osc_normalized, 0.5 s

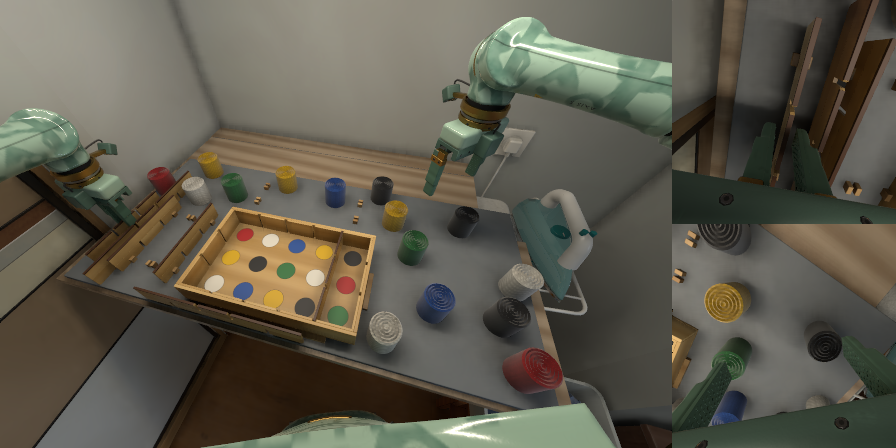R 505 -274 168, -1 1 -100, 43 -90 -1, 110. L 559 448 57, -1 1 -100, -34 -94 0, 18. Base. Camera 133 -7 491, 64 -6 -76, -9 -100 0

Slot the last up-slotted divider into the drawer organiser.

[0.000, 0.000, 0.000, 0.000, 0.000, 0.000, -1.00, 0.000, 0.001, -0.077, -0.001, 0.004, -0.005, 0.66, 0.000, 0.000, 0.000]
